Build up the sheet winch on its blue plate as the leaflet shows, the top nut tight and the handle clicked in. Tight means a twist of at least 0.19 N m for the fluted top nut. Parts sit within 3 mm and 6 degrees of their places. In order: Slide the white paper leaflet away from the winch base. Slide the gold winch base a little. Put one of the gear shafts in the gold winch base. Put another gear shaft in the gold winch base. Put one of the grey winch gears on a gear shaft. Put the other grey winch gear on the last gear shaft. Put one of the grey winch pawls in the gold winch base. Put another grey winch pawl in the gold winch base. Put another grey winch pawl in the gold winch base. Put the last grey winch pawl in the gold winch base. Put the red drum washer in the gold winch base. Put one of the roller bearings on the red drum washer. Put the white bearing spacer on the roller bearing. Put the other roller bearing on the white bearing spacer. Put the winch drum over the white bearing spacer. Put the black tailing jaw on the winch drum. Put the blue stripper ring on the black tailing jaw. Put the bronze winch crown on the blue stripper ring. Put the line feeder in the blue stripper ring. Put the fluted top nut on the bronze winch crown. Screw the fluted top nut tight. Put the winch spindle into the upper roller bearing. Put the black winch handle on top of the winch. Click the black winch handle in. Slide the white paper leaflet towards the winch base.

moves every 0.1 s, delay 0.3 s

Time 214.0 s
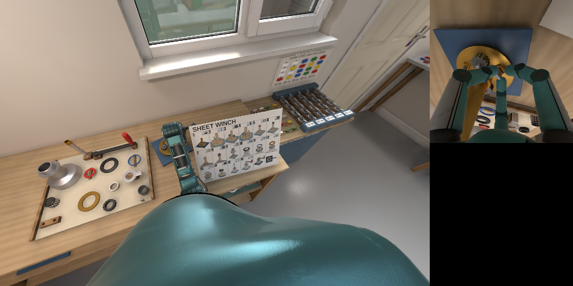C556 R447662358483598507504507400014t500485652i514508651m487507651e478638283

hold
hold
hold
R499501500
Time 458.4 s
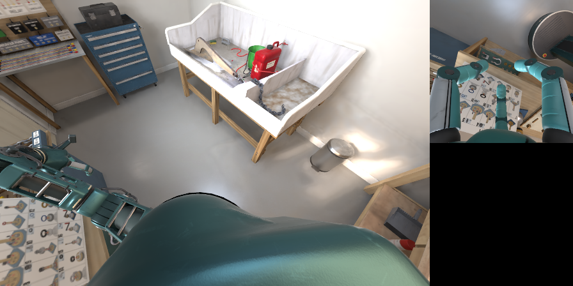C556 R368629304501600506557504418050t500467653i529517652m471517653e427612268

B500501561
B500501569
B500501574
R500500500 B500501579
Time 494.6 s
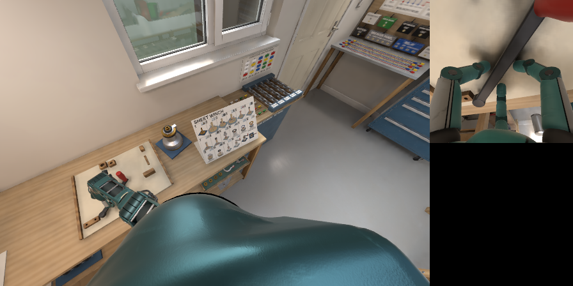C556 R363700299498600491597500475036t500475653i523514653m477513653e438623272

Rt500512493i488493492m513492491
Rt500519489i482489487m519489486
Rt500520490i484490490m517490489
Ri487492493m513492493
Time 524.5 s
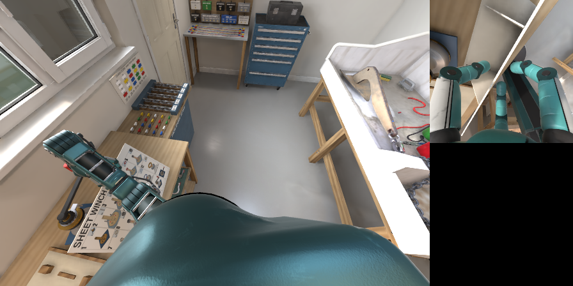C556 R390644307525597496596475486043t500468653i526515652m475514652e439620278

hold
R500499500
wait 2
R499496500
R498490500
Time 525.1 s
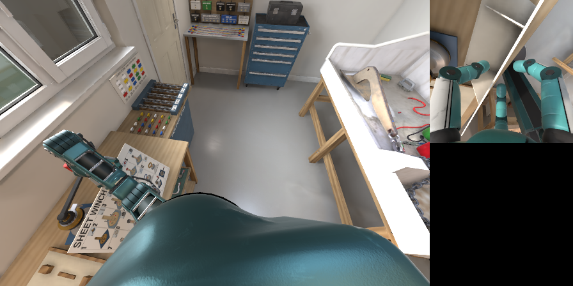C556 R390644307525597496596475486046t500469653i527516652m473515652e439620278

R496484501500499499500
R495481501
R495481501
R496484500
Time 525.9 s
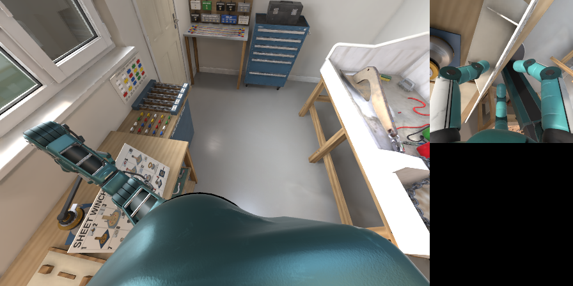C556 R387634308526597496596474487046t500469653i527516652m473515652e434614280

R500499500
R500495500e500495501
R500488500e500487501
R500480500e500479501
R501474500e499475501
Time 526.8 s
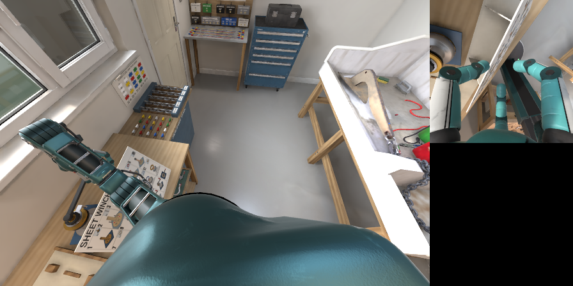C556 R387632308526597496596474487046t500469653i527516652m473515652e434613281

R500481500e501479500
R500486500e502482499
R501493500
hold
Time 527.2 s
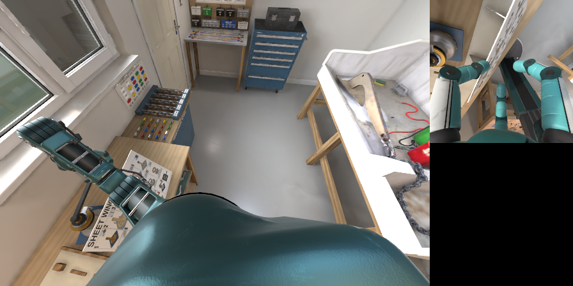C556 R387632308526597496596474487046t500469653i527516652m473515652e434613281

R500500500
hold
hold
hold
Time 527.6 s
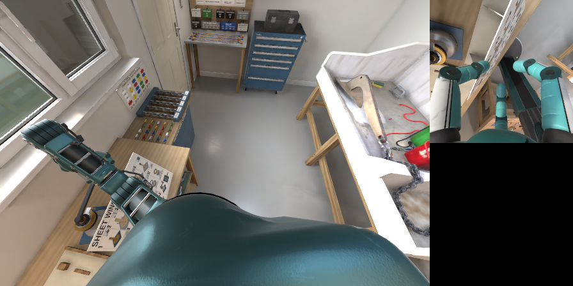C556 R387634308526597496596474487046t500469653i527516652m473515652e434614280

hold
hold
hold
hold
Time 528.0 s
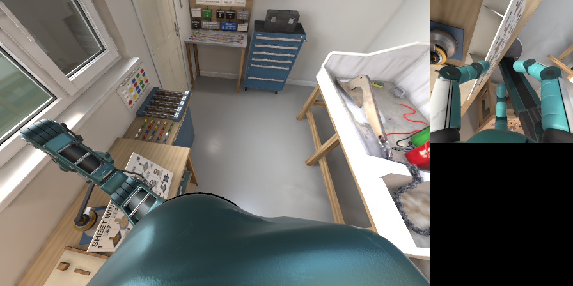C556 R387634308526597496596474487046t500469653i527516652m473515652e434613280

hold
hold
hold
hold
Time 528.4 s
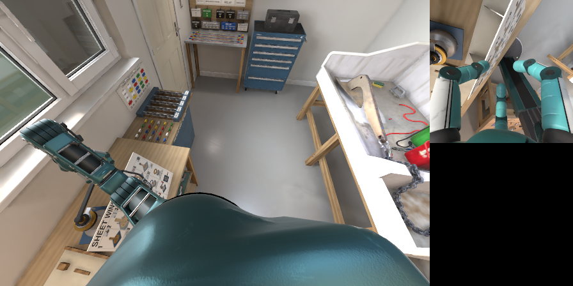C556 R387634308526597496596474487046t500469653i527516652m473515652e434613280

done
